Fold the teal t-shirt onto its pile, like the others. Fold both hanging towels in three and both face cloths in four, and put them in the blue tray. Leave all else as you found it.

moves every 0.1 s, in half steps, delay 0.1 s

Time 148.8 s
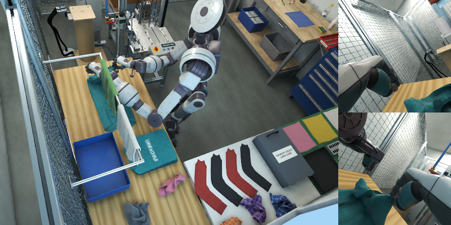C556 R459876597453584526426446541000t523552652i531571655m506566653e574889654 L411874576451582531569558457000t520447652i532440654m507442654e545880487

hold
Lt502491497i497504498m499498499
hold
Lt502489496i498506497
Lt503486494i500510495m500502498
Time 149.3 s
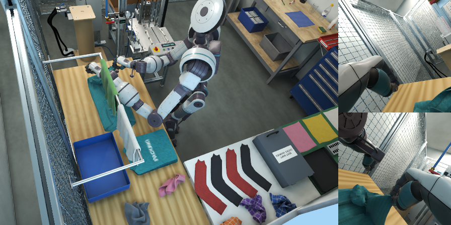C556 R459876597453584526426446541000t523552652i531571655m506566653e574889654 L411874576451582531569558457000t520447652i530437655m506439654e545880487

Lt503489495i500508496m500501499
Lt502494497i500505498m499500500
Lt501502500i499500500m499497501
Lt500503500i500499500
Li500499500
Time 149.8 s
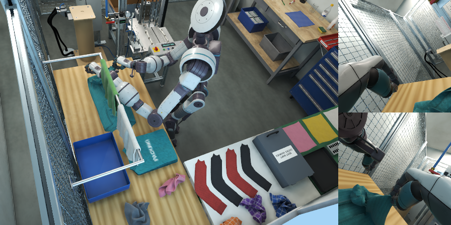C556 R459876597453584526426446541000t523552652i531571655m506566653e574889654 L411874576451582531569558457000t519448651i531436654m505437654e545880487

L500502500t501502500m499498501
R500500500500498498500 L498506500498496496500t501509501i500490502m500490501
R500500500500496498500 L496510500496494492500t501523502i501477503m500481501
R500500502500494498500 L494514502492492488500t500530501i500469501m501476500
R500500504498492496500 L492518504490490484500t500523500i499478499m501484499
